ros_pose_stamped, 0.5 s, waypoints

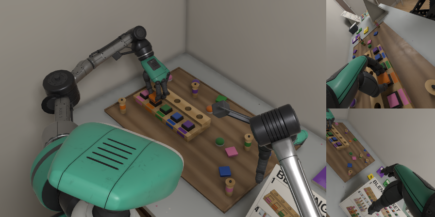R 418 -112 360, 0 -1 -100, 91 42 0, 96, tips 15 -12 123, 21 106 124, 4 106 125, -13 107 122, -28 104 102. L 506 477 77, 0 0 -100, -15 99 0, 27, tips 15 -24 124, 24 -66 125, 5 -67 125, -10 -43 56, -22 -41 51. Base. Camera -60 -443 1009, 40 61 -68, 83 -56 -2
right_pose: {position: {x: 0.4180, y: -0.1121, z: 0.3602}, orientation: {x: 0.541, y: 0.841, z: -0.002, w: 0.003}}
right_gripper: {position: 0.0960}
right_thumb: {thumb_x: 0.0149, thumb_y: -0.0120, thumb_z: 0.1231}
right_index: {index_x: 0.0211, index_y: 0.1056, index_z: 0.1242}
right_middle: {middle_x: 0.0039, middle_y: 0.1063, middle_z: 0.1253}
right_ring: {ring_x: -0.0125, ring_y: 0.1067, ring_z: 0.1216}
right_little: {little_x: -0.0281, little_y: 0.1044, little_z: 0.1022}
left_pose: {position: {x: 0.5062, y: 0.4770, z: 0.0771}, orientation: {x: 0.075, y: -0.997, z: 0.002, w: 0.002}}
left_gripper: {position: 0.0274}
left_thumb: {thumb_x: 0.0147, thumb_y: -0.0239, thumb_z: 0.1243}
left_index: {index_x: 0.0245, index_y: -0.0659, index_z: 0.1253}
left_middle: {middle_x: 0.0051, middle_y: -0.0667, middle_z: 0.1247}
left_ring: {ring_x: -0.0099, ring_y: -0.0430, ring_z: 0.0557}
left_little: {little_x: -0.0217, little_y: -0.0413, little_z: 0.0507}
base: {forward: 0.0000, left: 0.0000, turn_left: 0.000}

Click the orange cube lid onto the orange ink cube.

right_pose: {position: {x: 0.4181, y: -0.1121, z: 0.3601}, orientation: {x: 0.541, y: 0.841, z: -0.002, w: 0.002}}
left_pose: {position: {x: 0.5071, y: 0.4772, z: 0.0601}, orientation: {x: 0.070, y: -0.998, z: 0.004, w: 0.006}}
left_gripper: {position: 0.0128}
left_thumb: {thumb_x: 0.0201, thumb_y: -0.0662, thumb_z: 0.1052}
left_index: {index_x: 0.0206, index_y: -0.0424, index_z: 0.1163}
left_middle: {middle_x: 0.0050, middle_y: -0.0468, middle_z: 0.1158}
left_ring: {ring_x: -0.0100, ring_y: -0.0435, ring_z: 0.0555}
left_little: {little_x: -0.0213, little_y: -0.0414, little_z: 0.0504}
